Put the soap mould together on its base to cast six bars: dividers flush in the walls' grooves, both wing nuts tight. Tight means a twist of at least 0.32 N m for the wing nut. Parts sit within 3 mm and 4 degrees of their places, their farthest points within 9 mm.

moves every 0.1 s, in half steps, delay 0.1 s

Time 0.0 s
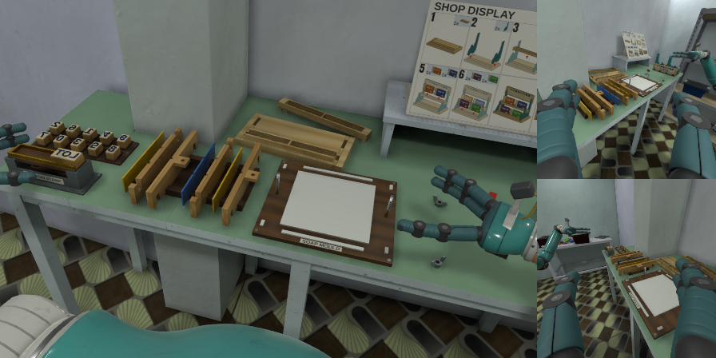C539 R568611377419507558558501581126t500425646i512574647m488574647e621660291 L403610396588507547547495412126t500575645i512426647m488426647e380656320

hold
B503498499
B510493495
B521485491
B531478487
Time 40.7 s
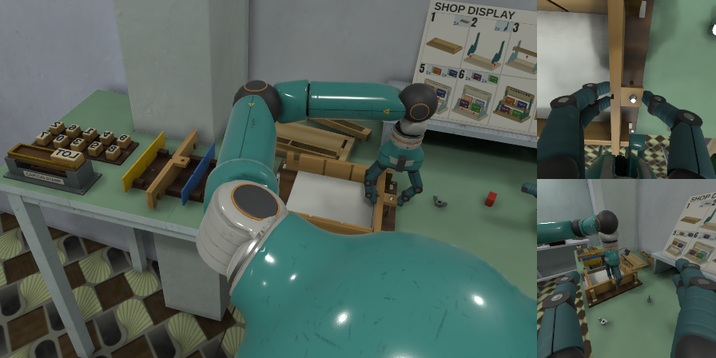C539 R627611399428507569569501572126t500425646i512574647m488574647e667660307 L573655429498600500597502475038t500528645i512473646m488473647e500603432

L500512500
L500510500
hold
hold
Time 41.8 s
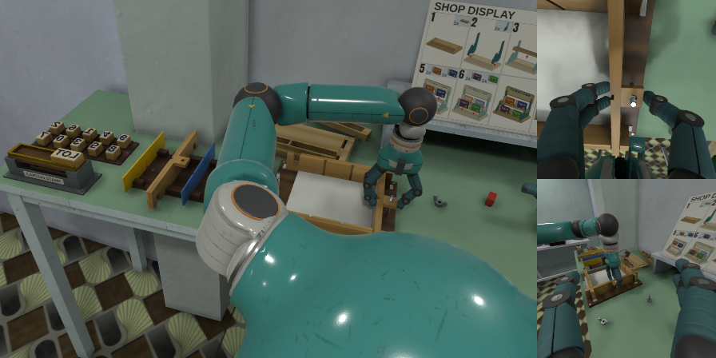C539 R627611399428507569569501572126t500425646i512574647m488574647e667660307 L573657429498600500597502475042t500530645i512471647m488471647e500605432

hold
Lt500504500
hold
hold
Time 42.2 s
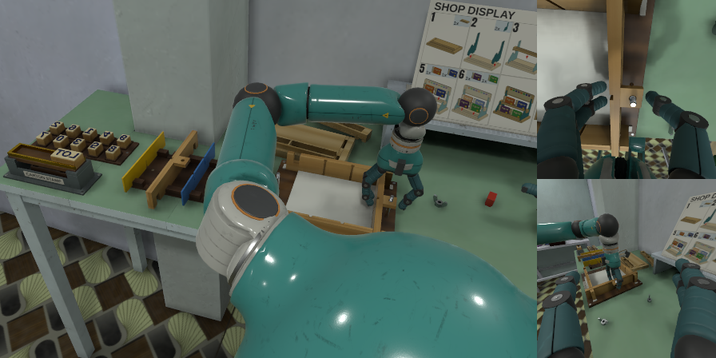C539 R627611399428507569569501572126t500425646i512574647m488574647e667660307 L573657429498600500597502475053t500535645i512465647m488465647e500605432

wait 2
L500486500
L500470500
L496456500
L490454504
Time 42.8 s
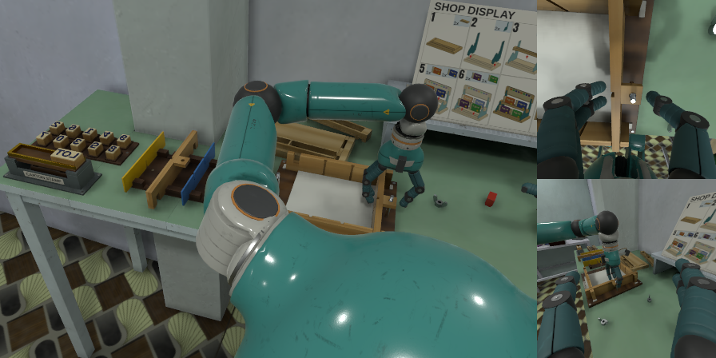C539 R627611399428507569569501572126t500425646i512574647m488574647e667660307 L573654429498600500597502475055t500536645i512464647m488464647e500603432

L470464509
L449476514
L425484521
L407486527
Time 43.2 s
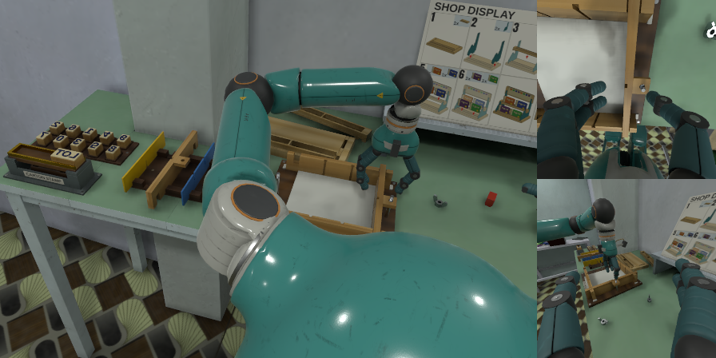C539 R627611399428507569569501572126t500425646i512574647m488574647e667660307 L567646431498600500597502475055t500536645i512464647m488464647e495599432

L399488528
L397490526
L395492528
L395492528e405478461
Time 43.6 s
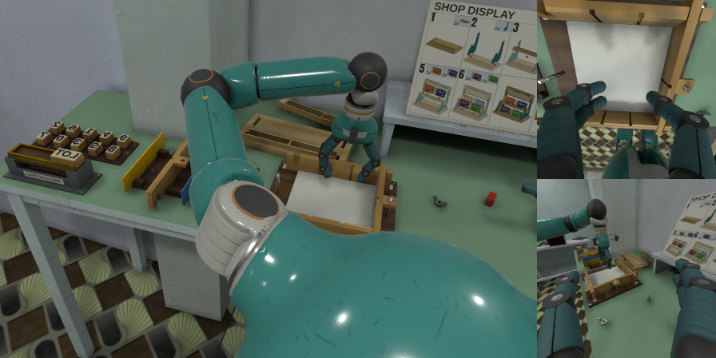C539 R627611399428507569569501572126t500425646i512574647m488574647e667660307 L546644437498600500597502475055t500536645i512464647m488464647e474597428

L395492528
L395494528
L395498528498500500500
L397498528
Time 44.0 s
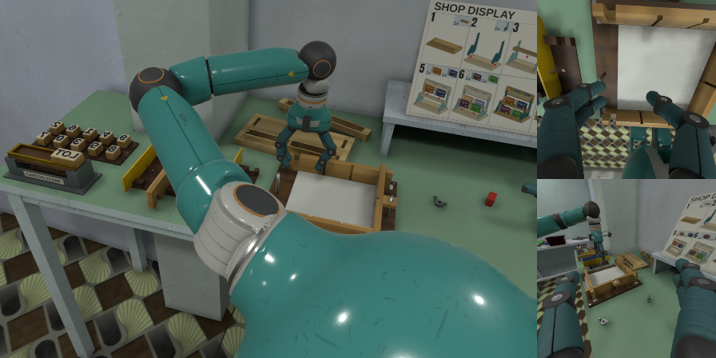C539 R627611399428507569569501572126t500425646i512574647m488574647e667660306 L523642442498600500597502475055t500536645i512464647m488464647e454593419

L397500528
L395502528
L395504528
L395506528
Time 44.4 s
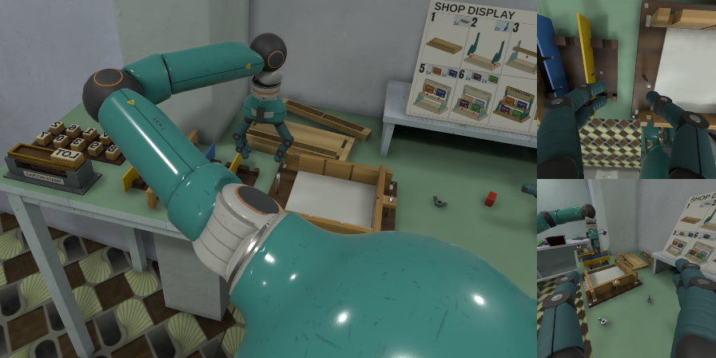C539 R627611399428507569569501572126t500425646i512574647m488574647e667660306 L504642448499600499597501475055t500536645i512464647m488464647e440588406

L395510528
L397514528500502500500
L399516528
L399518528
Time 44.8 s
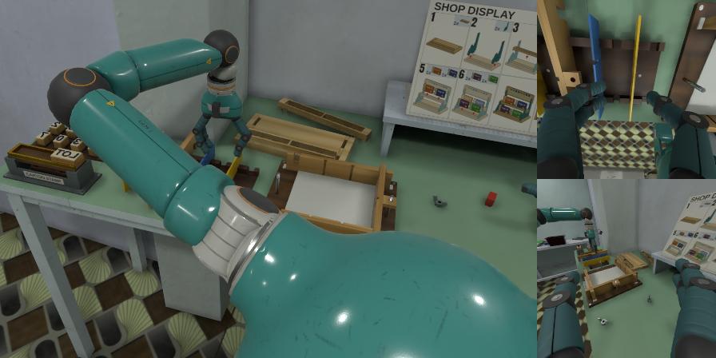C539 R627611399428507569569501572126t500425646i512574647m488574647e667660306 L478644454499600499597500475055t500536645i512464647m488464647e433583396

L409518525
L423516519
L443512514
L464508509
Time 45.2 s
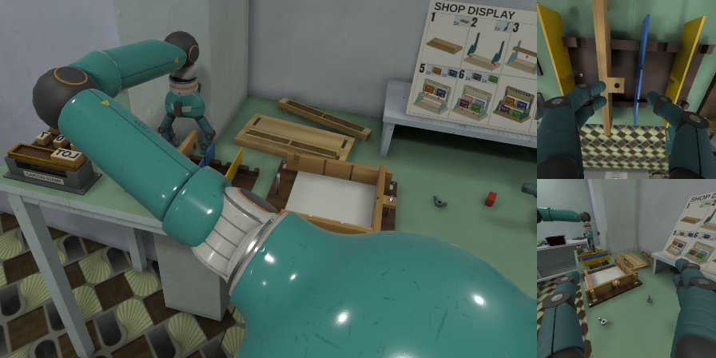C539 R627611399428507569569501572126t500425646i512574647m488574647e667660306 L458648460500600499597500475055t500536645i512464647m488464647e431581391

L482504505
hold
hold
hold
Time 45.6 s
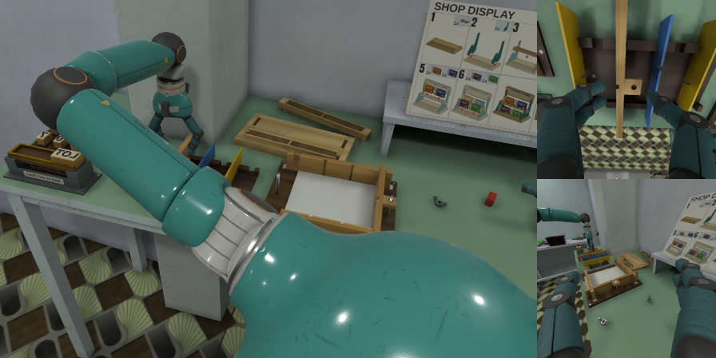C539 R627611399428507569569501572126t500425646i512574647m488574647e667660306 L453649461499600499597500474055t500536645i512464647m488464647e431581391

L502512498
L504524496
L504534496
L504534498502500498500
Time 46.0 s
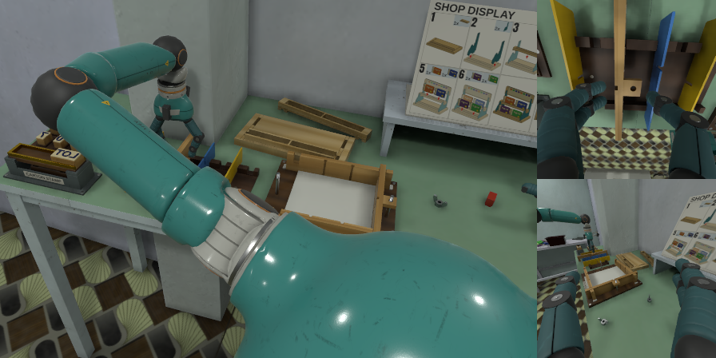C539 R627611399428507569569501572126t500425646i512574647m488574647e667660306 L454651461499600499597501475055t500536645i512464647m488464647e431581391

L502530498
L500520498
L500510500
hold
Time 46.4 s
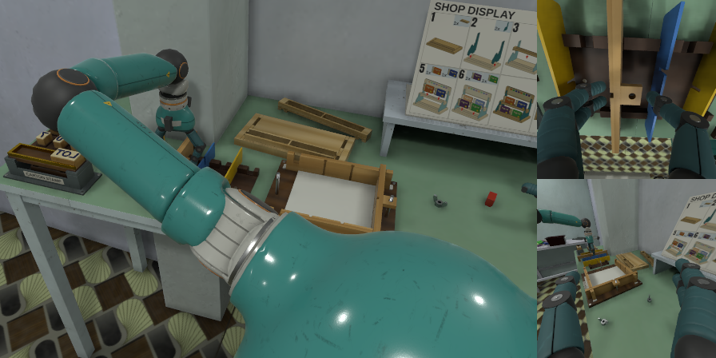C539 R627611399428507569569501572126t500425646i512574647m488574647e667660306 L454658460500600500597500475055t500536645i512464647m488464647e431582391

L500500500
Lt500496500i500504500m500504500
Lt500495500i500505500m500505500
Li500505500m500505500
Lt500495500i500505500m500505500
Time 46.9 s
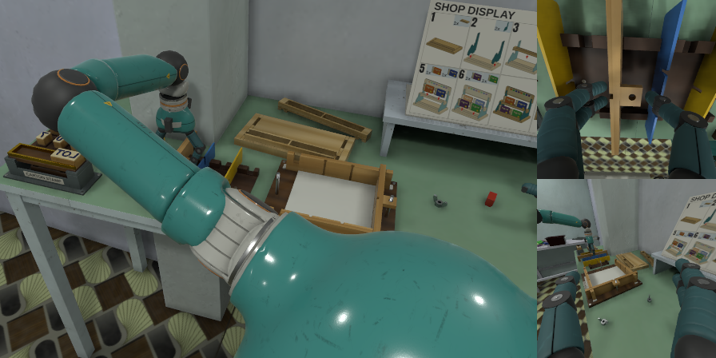C539 R627611399428507569569501572126t500425646i512574647m488574647e667660306 L454658460500600500597500475050t500534645i512467647m488467647e431582392

Lt500495500i500505500m500505500
Lt500495500i500505500m500505500
Lt500500501i500501500m500501500
Lt500494499i500505499m500505499
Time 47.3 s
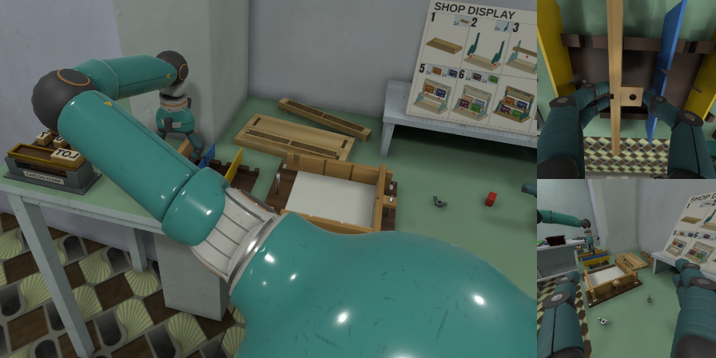C539 R627611399428507569569501572126t500425646i512574647m488574647e667660306 L454658460500600500597500475041t500529645i512471647m488471647e431582392

Lt500487496i500510497m500510497
Lt500482494i500514496m500514496
hold
Lt500482494i500514496m500514496
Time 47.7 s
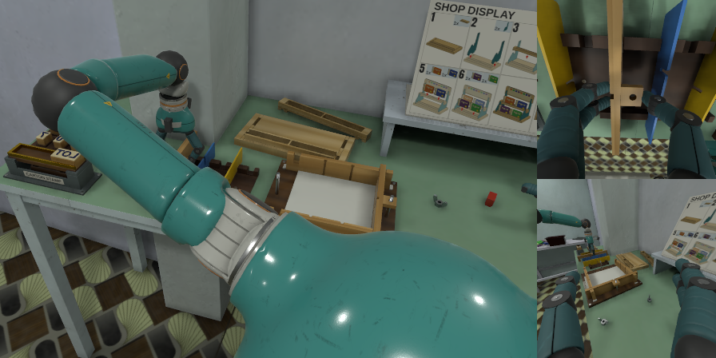C539 R627611399428507569569501572126t500425646i512574647m488574647e667660306 L454658460500600500597500475038t500528645i512472647m488472647e431582392

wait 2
L500488500
L500474500
L500458502
L500450500
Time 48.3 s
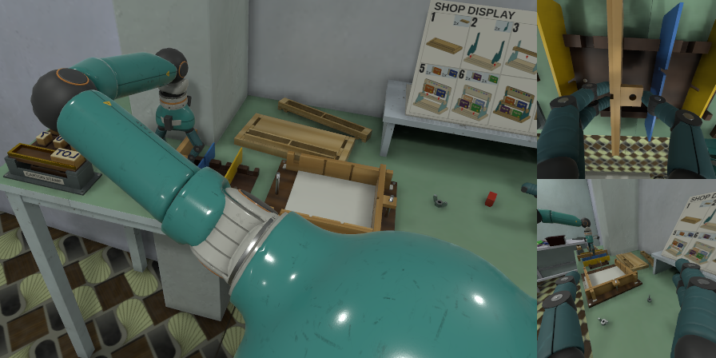C539 R627611399428507569569501572126t500425646i512574647m488574647e667660306 L454656460500600500597500475038t500527645i512472646m488472646e431582391

L500436500500498502500
L504428498500494502500
L512438496500484500500
L518456495500474500500
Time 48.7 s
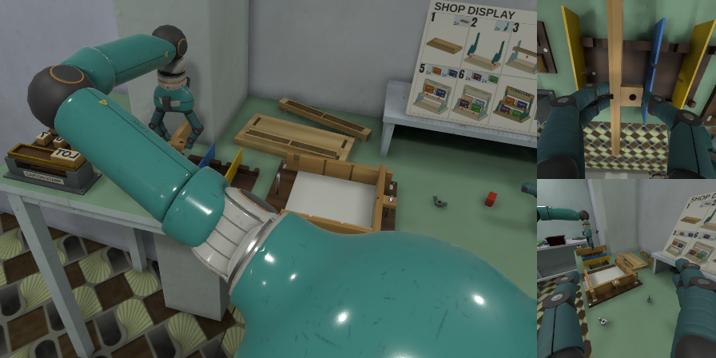C539 R627611399428507569569501572126t500425646i512574647m488574647e667660306 L455643460499600500597501476038t500527645i512472646m488472646e431579390

L524476493500466500500
L526490493500464500500
L526496493500462500500
L528498493500462500500
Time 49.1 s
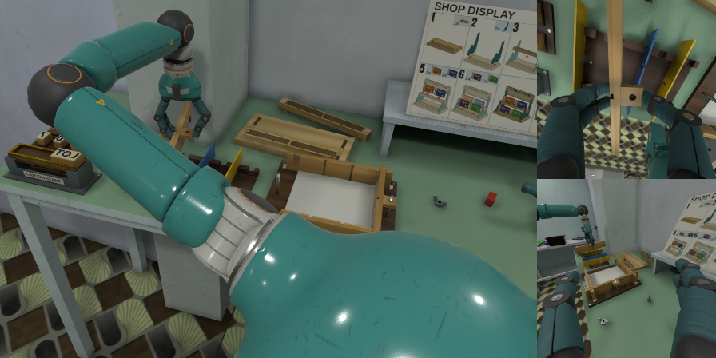C539 R627611399428507569569501572126t500425646i512574647m488574647e667660306 L459637459500600500600500499038t500527645i512472646m488472646e431579390

L528500491500464500500
L526500491500464500500
L526498493500462500500
L526498493500462500500
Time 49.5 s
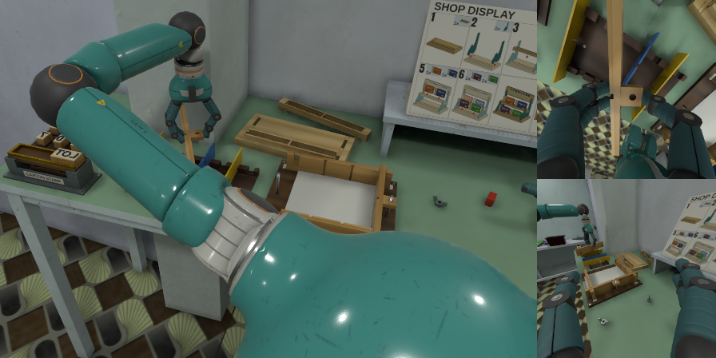C539 R627611399428507569569501572126t500425646i512574647m488574647e667660306 L465637457499600500596501527038t500527645i512472646m488472646e431580391

L526498493500462500500
L526498493500462500500
L526498495500462500500
L524500495500464500500
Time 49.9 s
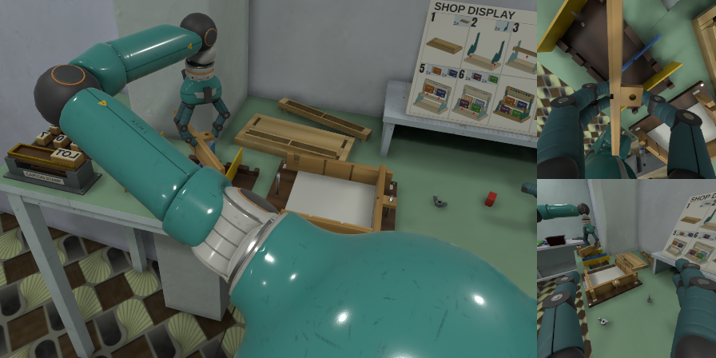C539 R627611399428507569569501572126t500425646i512574647m488574647e667660306 L471637456499600500585501553038t500527645i512472646m488472646e432581392

L524500493500464500500
L524498493500462500500
L526498495500462500500
L526498495500462500500
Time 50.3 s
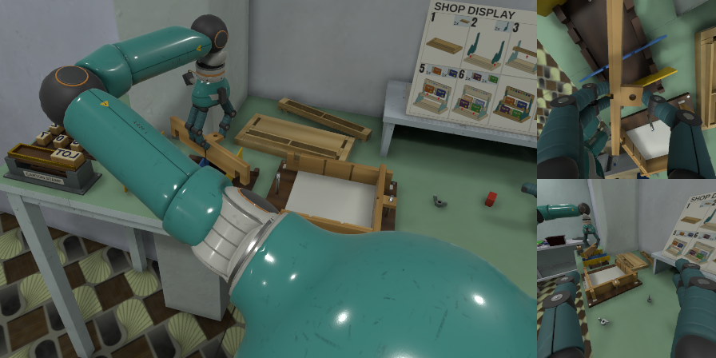C539 R627611399428507569569501572126t500425646i512574647m488574647e667660306 L476637454499600500567501574038t500527645i512472646m488472646e433582394

L524498495500462500500
L524498495500462500500e506498506
L526500495500464500500
L526498495500464498500
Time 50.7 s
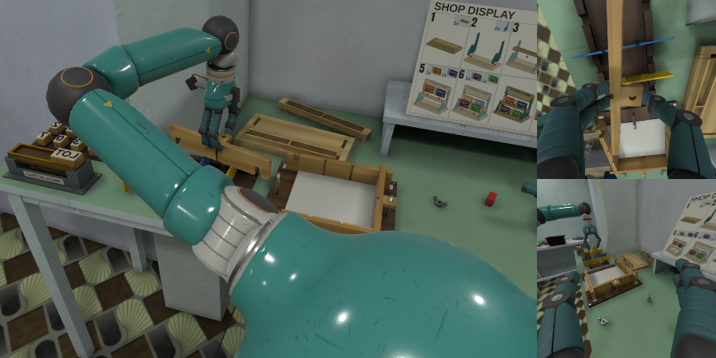C539 R627611399428507569569501572126t500425646i512574647m488574647e667660307 L481637453499600500543501590038t500527645i512472646m488472646e434583397

L524500493500462500500
L522498493500462500500
L524498493500462500500
L524498493500462500500
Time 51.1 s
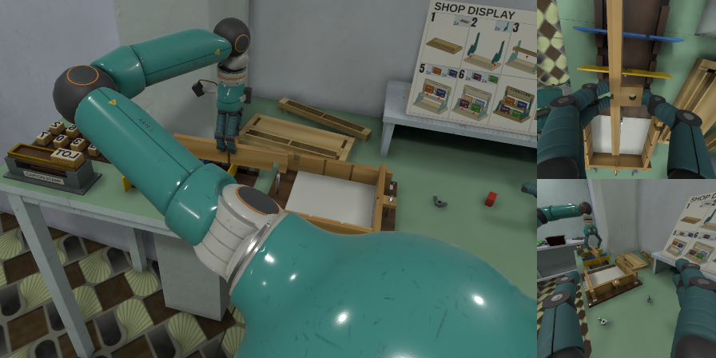C539 R627611399428507569569501572126t500425646i512574647m488574647e667660307 L487637452499600500517500599038t500527645i512472646m488472646e435584399

L524498491500464500500
L524498491500464500500
L524500491500462500500
L524498493500462498500
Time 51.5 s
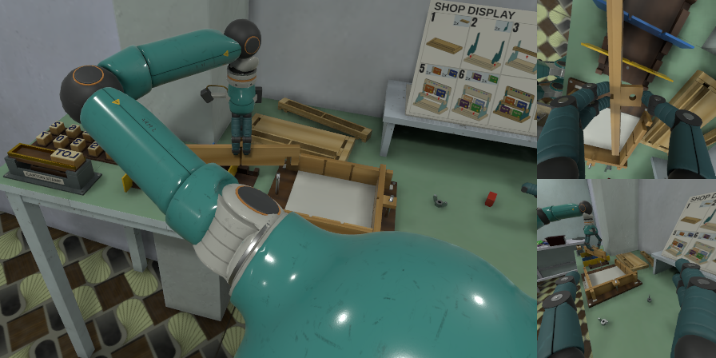C539 R627611399428507569569501572126t500425646i512574647m488574647e667660307 L492637451499600500489500599038t500527645i512472646m488472646e437585401

L524498493500462498500
L524498491498462500500
L524498491498462500500
L526498493500464500500
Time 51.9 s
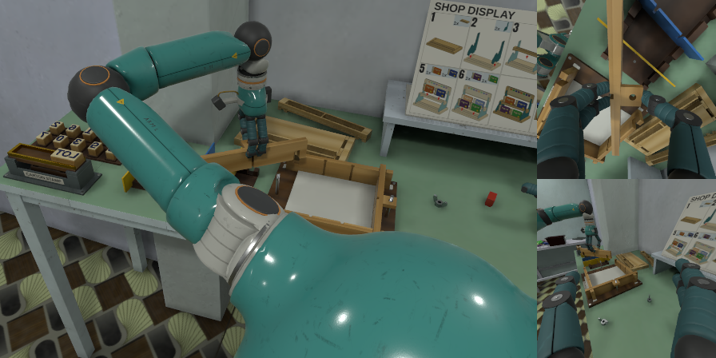C539 R627611399428507569569501572126t500425646i512574647m488574647e667660307 L497637449499600500461500592038t500527645i512472646m488472646e439586404

L526500493500464500500
L526500493500462500500
L526498493500462500500
L526498493500462500500
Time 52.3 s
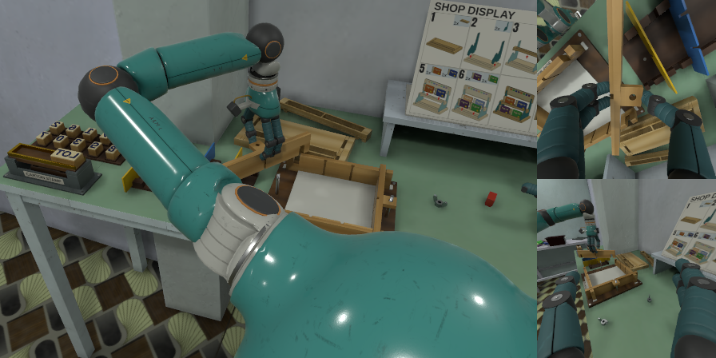C539 R627611399428507569569501572126t500425646i512574647m488574647e667660307 L503637447499600500437500578038t500527645i512472646m488472646e441587407

L526498493500462498500
L526498493500462498500
L526498493500464500500
L526500493500464500500
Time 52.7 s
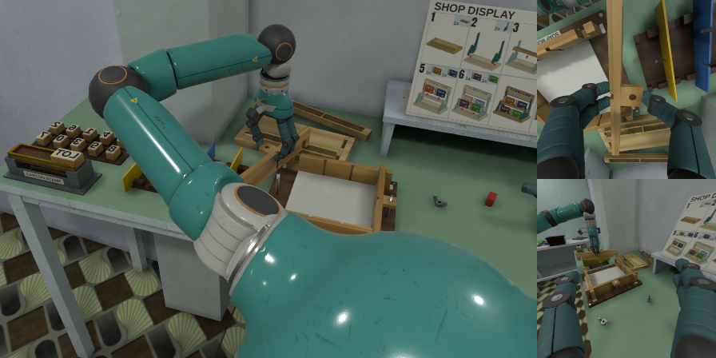C539 R627611399428507569569501572126t500425646i512574647m488574647e667660307 L508637446500600500420500560038t500527645i512472646m488472646e444588410

L526500493500462500500
L526500493500464500500
L520508495500474500500
L512516496500484498500
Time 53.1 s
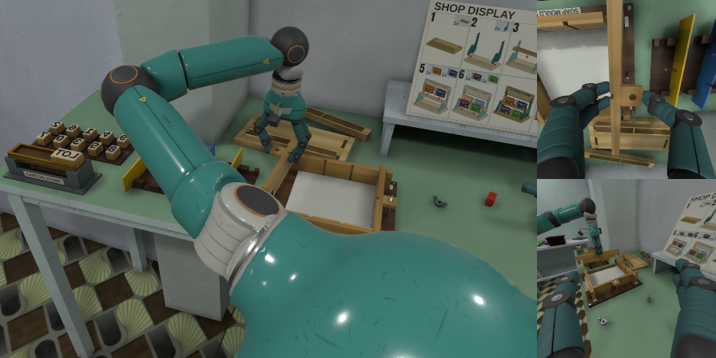C539 R627611399428507569569501572126t500425646i512574647m488574647e667660307 L514637445499600500407499536038t500527645i512472646m488472646e448590413

L504512498500492498500
hold
hold
L498512502498500502500
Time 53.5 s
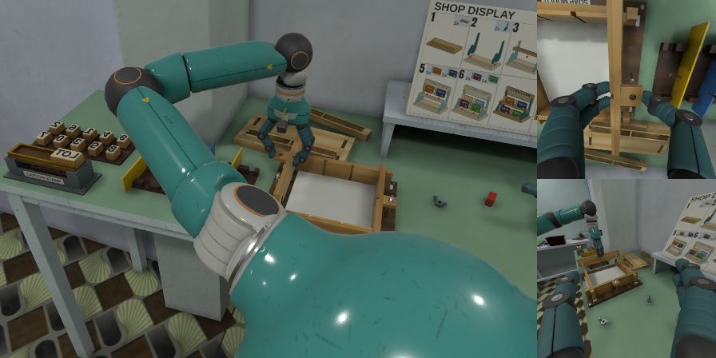C539 R627611399428507569569501572126t500425646i512574647m488574647e667660307 L516640444500600500403500526038t500527645i512472646m488472646e448590414

L496524504496500502500
L496524502
L498514500
L500514500
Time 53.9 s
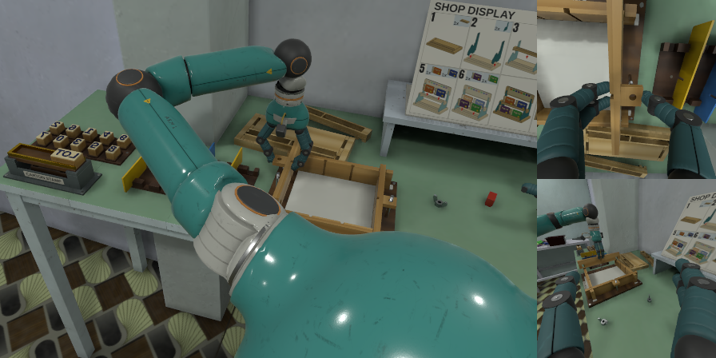C539 R627611399428507569569501572126t500425646i512574647m488574647e667660307 L515644445499600498403499525038t500527645i512472646m488472646e448592414

L502520500e500498500
L500524500
L500524500
L500524498
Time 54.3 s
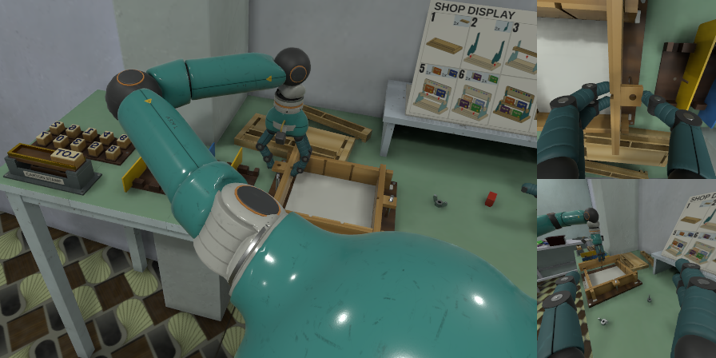C539 R627611399428507569569501572126t500425646i512574647m488574647e667660307 L515648445499600498403499526038t500527645i512472646m488472646e448592414

L500522498
L500522500
L498524500
L500512500
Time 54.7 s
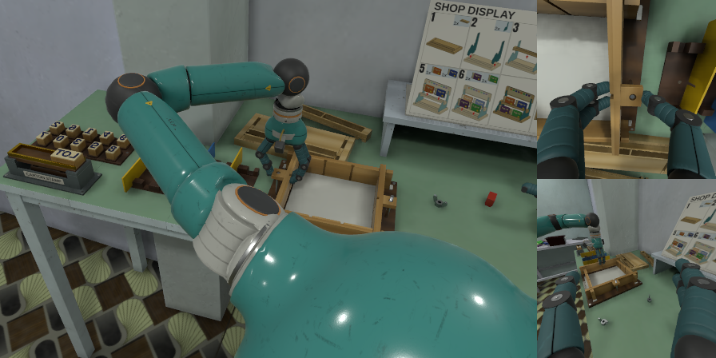C539 R627611399428507569569501572126t500425646i512574647m488574647e667660307 L515653444499600498403499525038t500527645i512472646m488472646e448594414

L500496500
L500496500
L500506500
L500512500
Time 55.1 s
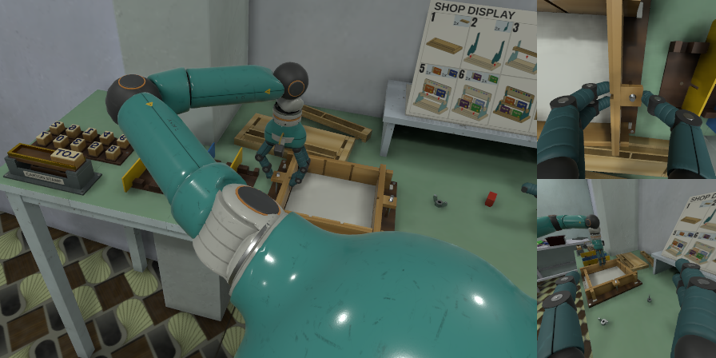C539 R627611399428507569569501572126t500425646i512574647m488574647e667660307 L515655445499600499403499526038t500527645i512472646m488472646e448594414

L500510500
hold
hold
hold
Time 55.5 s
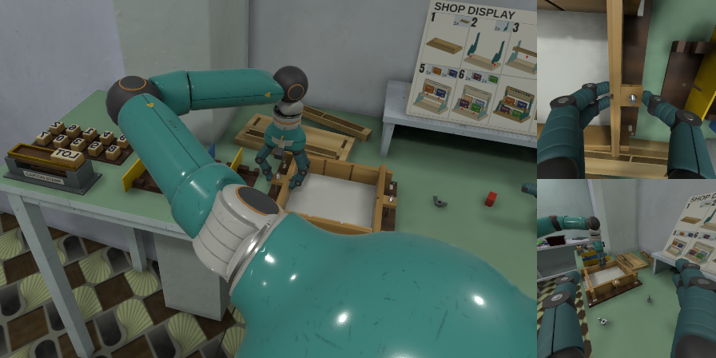C539 R627611399428507569569501572126t500425646i512574647m488574647e667660307 L515657445499600499403500526038t500527645i512472646m488473646e448595415

L500504500t500491498i500507499m500507499
Lt500500501i500500501m500500501
Lt500502500i500498500m500499500
L498504500t500502500i500497500m500497500
Lt500503499i500496499m500496499
Lt500507500i500494500m500493500
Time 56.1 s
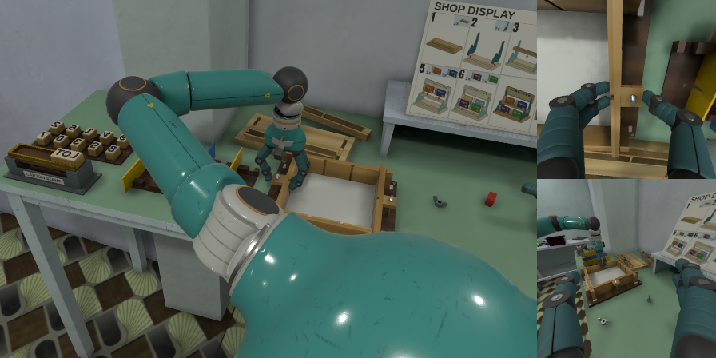C539 R627611399428507569569501572126t500425646i512574647m488574647e667660307 L515657444499600498403500526042t500530646i512470647m488470647e448595415

Lm500495500
hold
hold
hold
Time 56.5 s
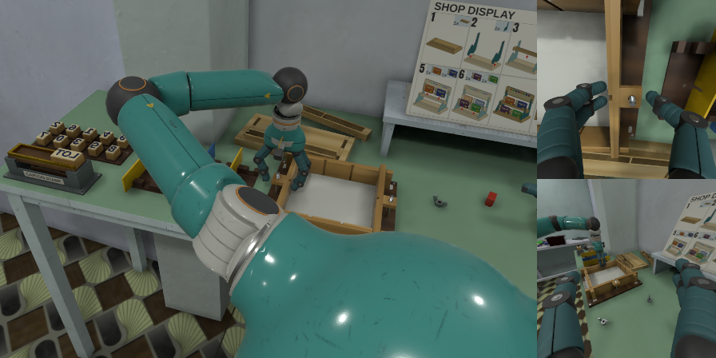C539 R627611399428507569569501572126t500425646i512574647m488574647e667660307 L515657444499600498403499526055t500536645i512465647m488465647e448595415

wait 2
L500486500
L500472500
L496460502
L488454504t500496500i500504500m500504500
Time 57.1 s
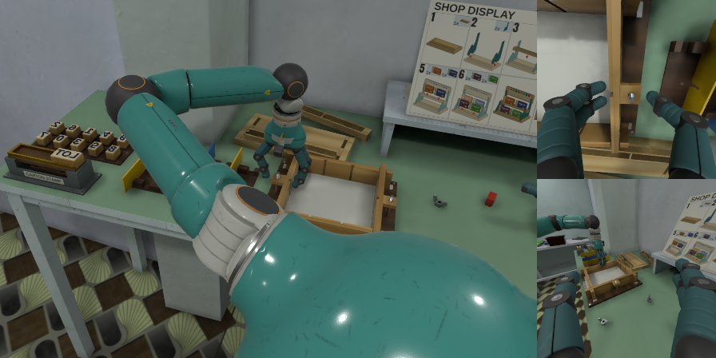C539 R627611399428507569569501572126t500425646i512574647m488574647e667660307 L515654445499600499403500526055t500536645i512465647m488465647e448594414

L468456509t500488500i500512500m500512500
L445466514500498498500t500488500i500512500m500512500
L423474519t500488500i500513500m500512500
L409480523500500496500t500495500i500505500m500505500
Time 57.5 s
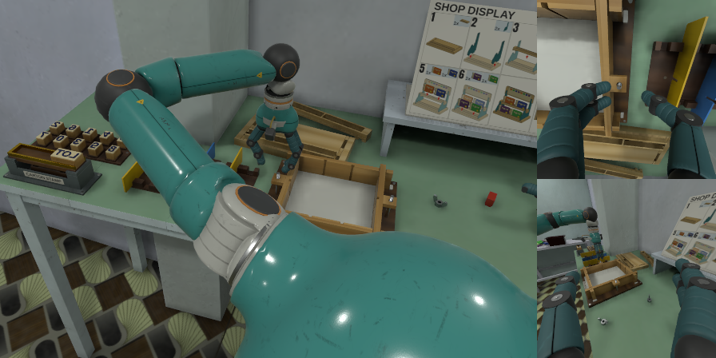C539 R627611399428507569569501572126t500425646i512574647m488574647e667660307 L509645446500600499403500525037t500527646i512473647m488473647e444590410

L403488524t500495499i500504499m500504499
L399496526500500496500t500497500i500504500m500503500
L401508526t500495500i500505500m500505500
L403518524500500498500
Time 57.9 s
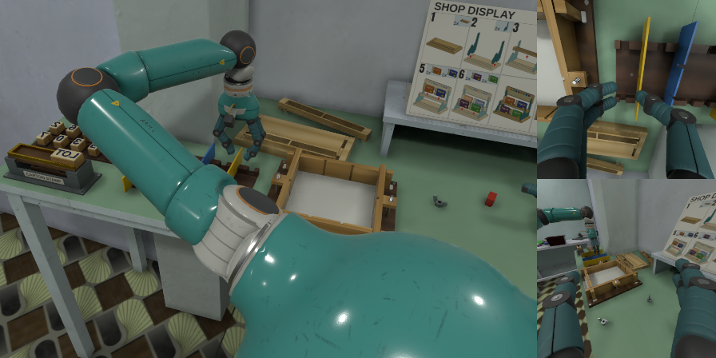C539 R627611399428507569569501572126t500425646i512574647m488574647e667660307 L488643451503600499403503525023t500520645i512480646m488479646e435584398

L417526523500500498500t500496499i500503499m500503499
L431530517500500498500t500490496i500508497m500507497
L452524512t500501500i500501500m500501500
L470516509t500503501i500499501
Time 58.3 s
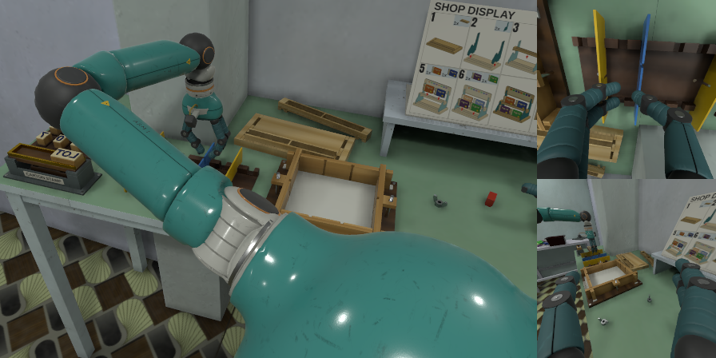C539 R627611399428507569569501572126t500425646i512574647m488574647e667660307 L470648456505600498403505525012t500514644i512485646m488485645e431581392

L486508505t500505502
hold
L500500500i500499500
hold
L500502500
